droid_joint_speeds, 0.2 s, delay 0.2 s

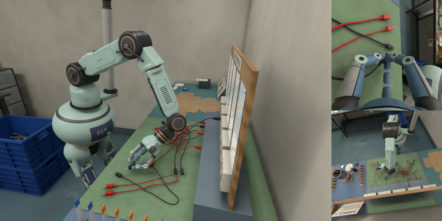R joints -5 54 94 137 -69 39, 396 -116 44, -41 -67 -62, -90 19 40, 3, tips 0 -12 145, 2 2 142, -12 8 146. Torso joints 283. Base. Camera 860 -543 556, -52 75 -40, 82 57 -1

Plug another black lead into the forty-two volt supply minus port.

[-0.18, -0.08, 0.26, -0.56, 0.23, 0.05, 1.00, 0.000, 0.000, 0.000, 0.000, 0.000, 0.000, 0.000, 0.000, 0.000, 0.000, 0.000, 0.000, 0.00]
